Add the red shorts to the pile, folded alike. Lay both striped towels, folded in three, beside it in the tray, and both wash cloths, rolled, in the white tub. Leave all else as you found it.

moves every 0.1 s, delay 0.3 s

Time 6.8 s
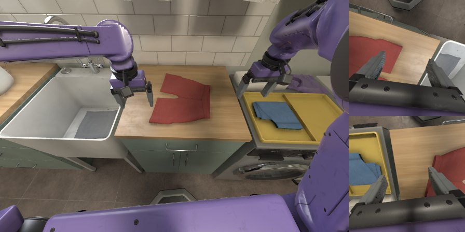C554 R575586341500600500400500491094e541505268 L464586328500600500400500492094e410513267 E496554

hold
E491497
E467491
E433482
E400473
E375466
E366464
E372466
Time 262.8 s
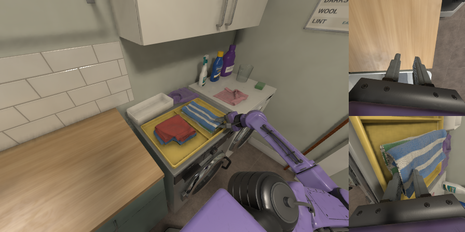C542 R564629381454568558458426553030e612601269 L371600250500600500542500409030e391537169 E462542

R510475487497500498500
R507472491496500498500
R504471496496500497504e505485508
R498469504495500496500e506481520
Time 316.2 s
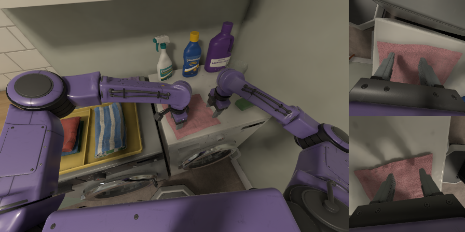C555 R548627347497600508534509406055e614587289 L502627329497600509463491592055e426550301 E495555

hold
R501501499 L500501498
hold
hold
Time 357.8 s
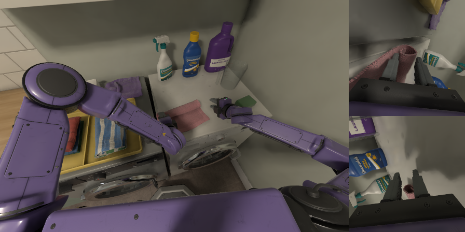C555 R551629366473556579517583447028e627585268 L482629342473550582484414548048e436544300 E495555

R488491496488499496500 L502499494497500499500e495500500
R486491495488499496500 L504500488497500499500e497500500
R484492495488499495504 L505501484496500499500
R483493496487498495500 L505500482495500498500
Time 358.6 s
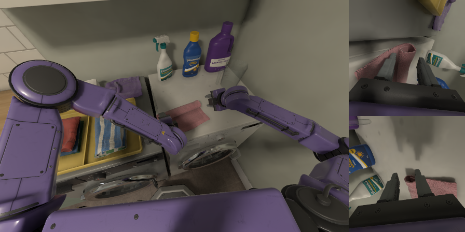C555 R543623364479578559526563427040e620587280 L484628336474559577482419556048e434542299 E495555

R481498496483499493500 L503494493484499494500e475502498
R482498496484499494500 L503490499481498493500e470505498
R482499496485499494504 L504488504479498493500
R483499496485499494500 L506486507478498493500
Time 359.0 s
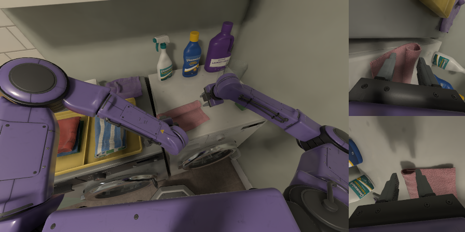C555 R535622363485590541532543416040e612587291 L486627331478571566477430568048e429541298 E495555

R484500496485499494500e472496524 L507486510478499492497
R486499497485499494500 L507489510478499491500
R487500498485499495500 L506493511478499491500
R489500498486499495500 L505497511478499491500e491518504
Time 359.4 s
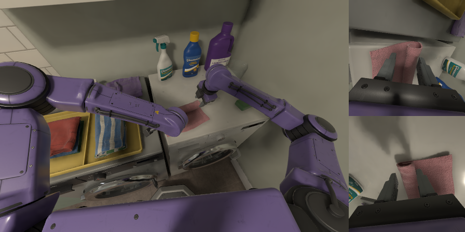C555 R531622362490596526535528410044e603585299 L488623333482585549471448580046e421543297 E495555

R490501498487499495500 L505500512479498491500e494520505
R490501499487499495500 L505502513479498491500e498521506
R491501499487499495500 L504503514479499492500e502520506
R491501499487499495500 L503503516478499492500e506521507
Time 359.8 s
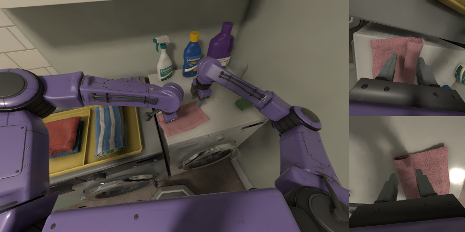C555 R527622361496599510537511408044e595583306 L490621337491596525466473590045e417548298 E495555

R492501499488499495500 L503503516479499492500
R494502499489499495500 L502503515482499493500
R496501499492500496500 L502503512486499494500
R498500499495500498500 L501502507491499496500
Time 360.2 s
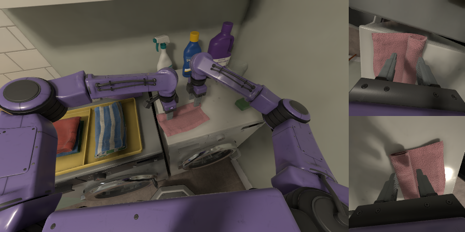C555 R523623360502600493538493408044e587580310 L491623342501600498463503593045e419555300 E495555

hold
L500500501
hold
hold
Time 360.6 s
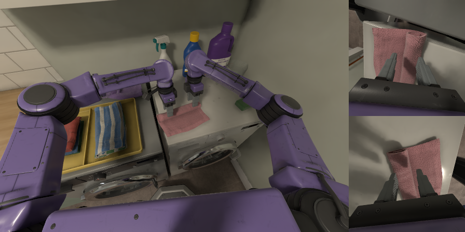C555 R523623360505599487538486409044e582578312 L491623345505599487462514591045e421559302 E495555

hold
R498503503499500499500 L499503504500500500497
R496507506499499499497 L498506508499499500496
R493511510498498499500 L496510513498498499500
R492514513498498499500 L495514516497497499500
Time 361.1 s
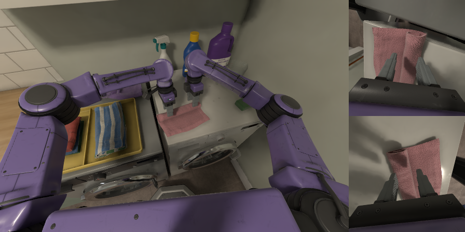C555 R522624361505599487538486409044e582578312 L491624346506599487462514591041e422559302 E495555

R493515512497497499500 L495515515497497498500
R495515510497497498500e480509503 L496516512497497499500
R497515505 L498515506
R498515502 L500515503
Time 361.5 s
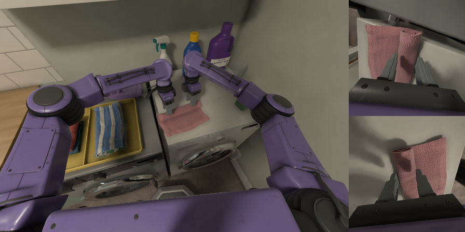C555 R520627364507599484540483410041e576579313 L490627350507599484460517590041e424562303 E495555

R499515500 L500514501
R500514500 L500514500
R500512500 L500512500
R500509500500500500494 L500509500500500499493e498509500
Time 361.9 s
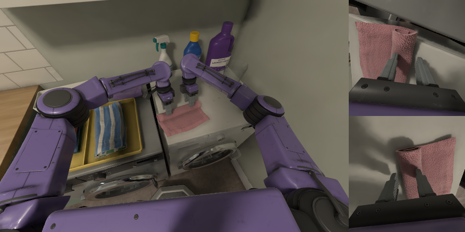C555 R519632365508598483542481411041e572582314 L489632352508598483458519589041e426565303 E495555

R501506499499500500500 L501506499499500499500
R501503498498500499495 L501503497498500499495
R502501497497500499500 L501501497497500499500
R502500497496500498495 L501501497496500498493
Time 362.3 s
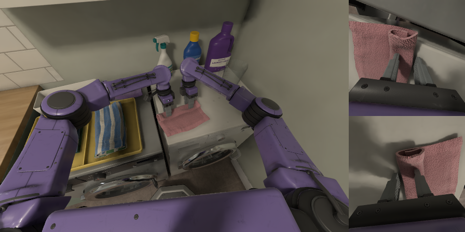C555 R520636365508598482542480411030e572583314 L489636352509598482459520589030e425567304 E495555

R502501496495500498500 L501501497495500498500
R502501496495500497494 L502501496495500497496
R501500497495500498500 L502501496495500498500
R502500497496500498495 L502501496496500498494
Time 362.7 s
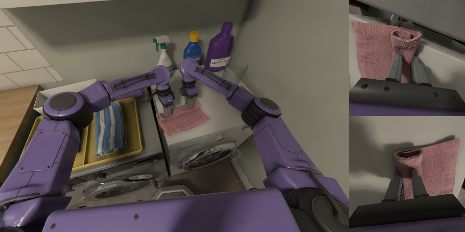C555 R520636364511597477541475412019e571583314 L490636351511597478459525588020e426568304 E495555

R502500497497500499500 L502500496497500499500
R502500496497500499492 L502500496497500499492
R502499496498500499492 L502499496498500499492
L501499496499500500494
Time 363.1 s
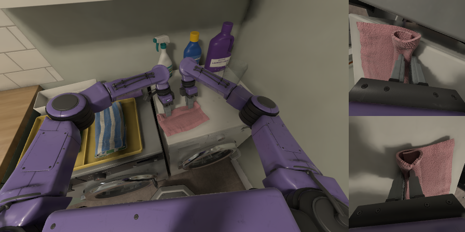C555 R521636363512596473541470414006e569582314 L490635349513596474459529587012e427569304 E495555

R501499498 L501499497500500500494
L500500498500500500495
L500500500500500500495
L500501500500500500495
